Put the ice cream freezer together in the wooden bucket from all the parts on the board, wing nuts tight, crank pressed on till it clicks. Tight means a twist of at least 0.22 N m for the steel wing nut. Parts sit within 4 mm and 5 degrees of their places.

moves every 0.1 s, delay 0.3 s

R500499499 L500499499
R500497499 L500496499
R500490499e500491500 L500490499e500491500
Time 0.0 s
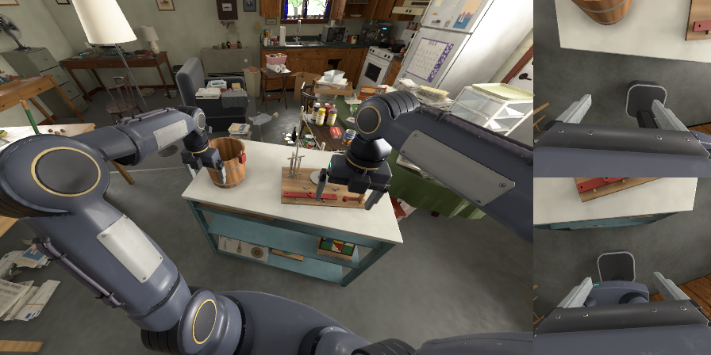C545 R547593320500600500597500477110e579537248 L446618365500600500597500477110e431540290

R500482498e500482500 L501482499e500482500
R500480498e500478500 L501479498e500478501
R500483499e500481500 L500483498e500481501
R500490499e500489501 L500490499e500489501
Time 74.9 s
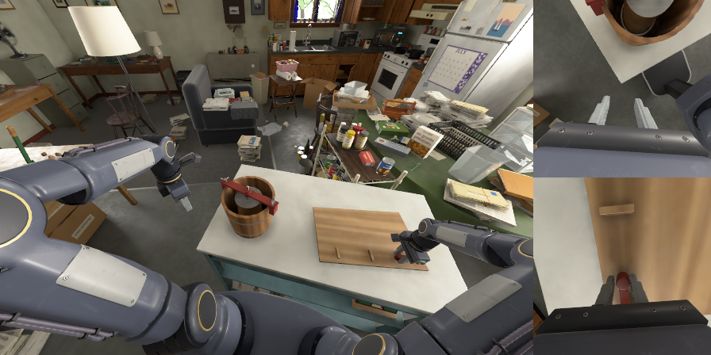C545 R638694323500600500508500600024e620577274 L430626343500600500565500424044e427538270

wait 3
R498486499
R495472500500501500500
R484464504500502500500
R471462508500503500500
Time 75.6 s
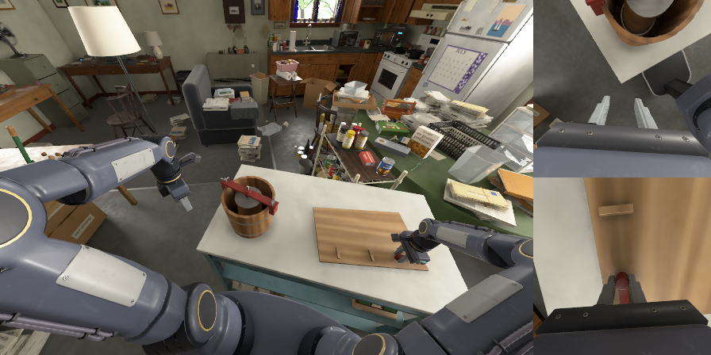C545 R638694323500600500508500600023e620577274 L430626343500600500565500424044e427538270

R463462511500504499500
R459466511499504500500
R457470512499504500500
R457473512500503500500
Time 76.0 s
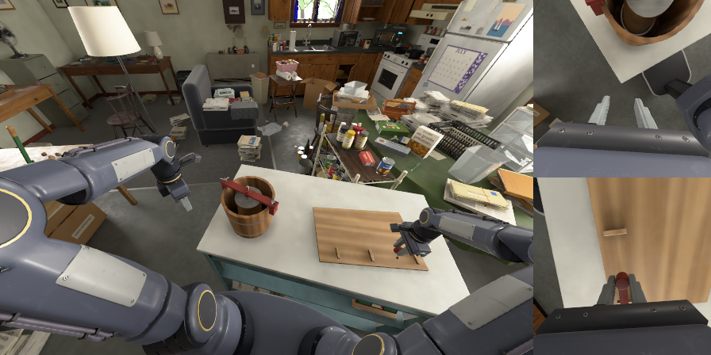C545 R629679326500600501511499599023e614567271 L430626343500600500565500424044e427538270

R456475512500503500500
R455475513500504500500
R454476513500504500500
R455477513500504501500
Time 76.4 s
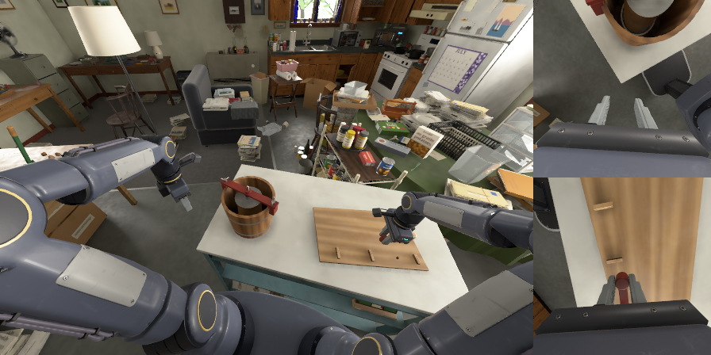C545 R611666331500600500517500599023e605558271 L430626343500600500565500424044e427538270

R453477514500504501500
R454478513500503500500
R454480513500503500500
R453481513500504500500
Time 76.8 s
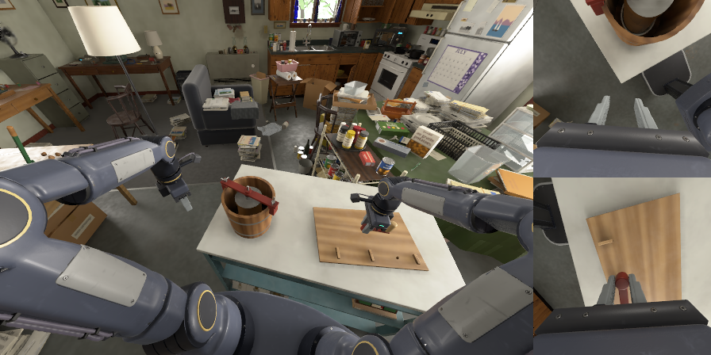C545 R590656338500600500523500597023e597552273 L430626343500600500565500424044e428538270

R454481514500504500500
R454481513500504500500
R453482513500504500500
R453483513500503500500
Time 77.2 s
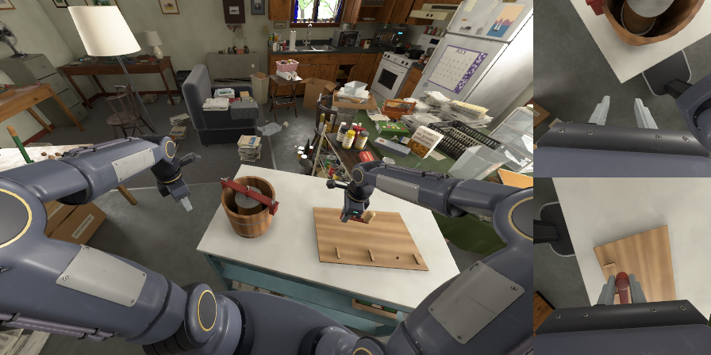C545 R570647344500600500529500596023e589550277 L430626343500600500565500424044e428538270

R451483514500503500500
R453485514500504500500
R452485514501504500500
R452486514501503500500
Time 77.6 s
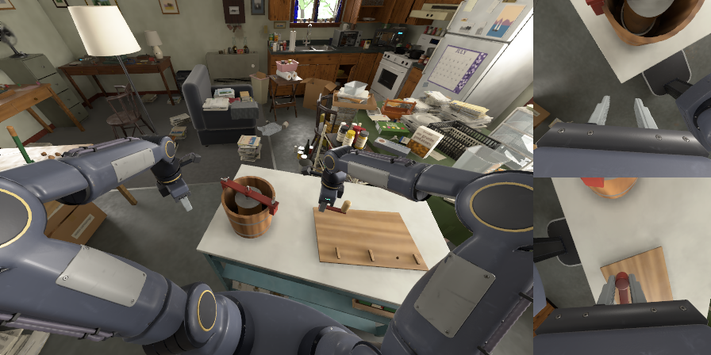C545 R549639350500600500534500594023e581550284 L430626342500600500565500424044e428538270

R452487513500503500500
R452488513500504500500
R452489514501504500500
R451489514501504500500
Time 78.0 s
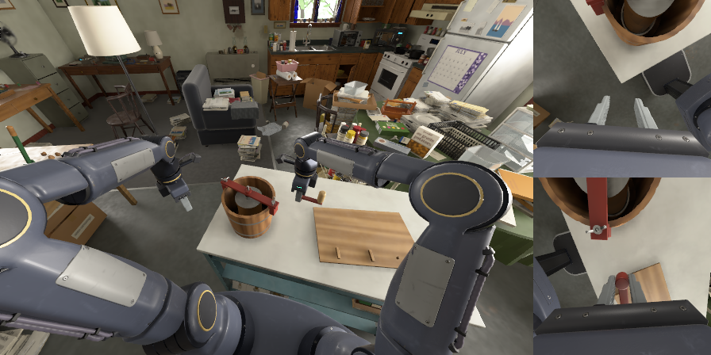C545 R527633357500600500539500592023e569552292 L430626342500600500565500424044e428538270

R451491514500504500500
R451493514500504500500
R452496514501503501500
R454497513501503501500
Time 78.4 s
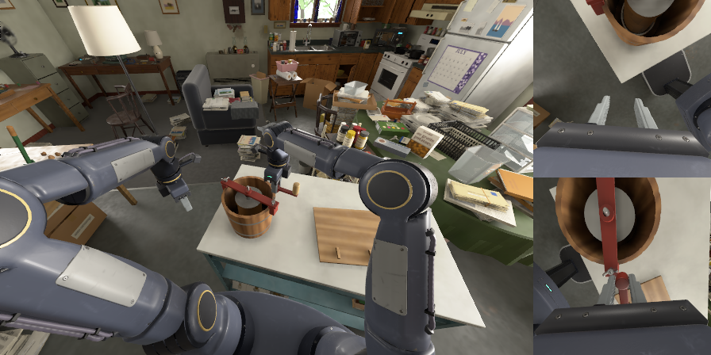C545 R505629363500600500545500589023e554557300 L430627342500600500565500424044e428538270

R463499510500503500500
R476500506500502500500
R489499503
hold
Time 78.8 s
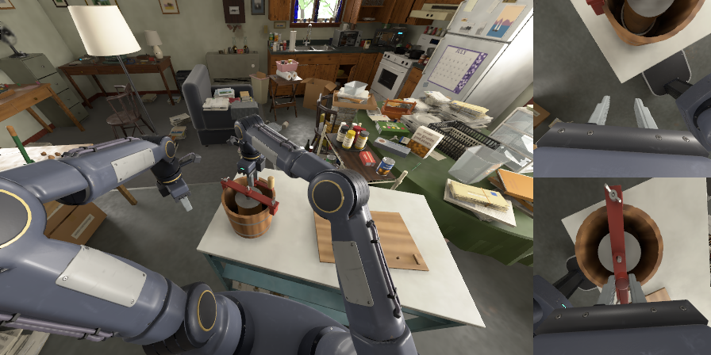C545 R485627369500600500550500587023e535568306 L430627342500600500565500424044e428537269

hold
hold
hold
hold
